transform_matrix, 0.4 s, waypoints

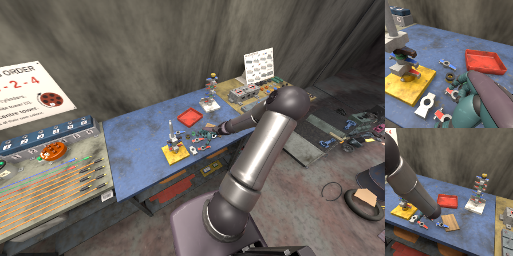R 480 -100 936, -13 49 -86, 97 25 0, 48, tips 15 4 124, 15 90 126, 6 44 74, -10 40 66, -21 40 59. Base. Head -19 48. Camera 16 125 1638, 63 -22 -75, -33 -94 0
matrix: -0.215 0.968 -0.128 0.480 0.837 0.250 0.486 -0.100 0.503 -0.003 -0.865 0.936; gripper: 0.048; thumb: 0.015 0.004 0.124; index: 0.015 0.090 0.126; middle: 0.006 0.044 0.074; ring: -0.010 0.040 0.066; little: -0.021 0.040 0.059
base: 0.000 0.000 0.000
head: -0.340 0.843

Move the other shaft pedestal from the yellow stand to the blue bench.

matrix: -0.157 0.983 -0.098 0.516 0.852 0.185 0.490 -0.009 0.500 -0.006 -0.866 1.042; gripper: 0.051; thumb: 0.015 0.002 0.124; index: 0.015 0.092 0.126; little: -0.021 0.039 0.060
head: -0.338 0.843
